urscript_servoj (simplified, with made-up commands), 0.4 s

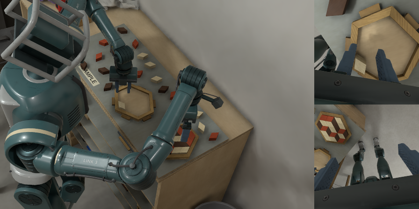R joints 104 19 -75 80 -80 111 -115, 476 -69 396, 0 0 -100, 0 -100 0, 110. L joints 26 86 -58 135 -117 72 -36, 263 328 75, 0 1 -100, 100 3 0, 37. Torso joints 502. Base. Camera 319 -927 1527, 5 63 -77, 100 3 8
right: servoj([1.8111, 0.3362, -1.3115, 1.4018, -1.3907, 1.9370, -2.0119])
right: rq_move(0)
left: servoj([0.4550, 1.5001, -1.0042, 2.3598, -2.0340, 1.2521, -0.6261])
left: rq_move(170)
set_torso([0.502])
set_base([0.000, 0.000, 0.0000])

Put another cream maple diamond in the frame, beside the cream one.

right: servoj([1.8113, 0.3356, -1.3117, 1.4010, -1.3910, 1.9373, -2.0121])
left: servoj([0.4055, 1.7652, -1.0381, 2.1446, -1.7879, 0.9542, -1.1933])
left: rq_move(163)
set_base([0.000, 0.000, 0.0003])
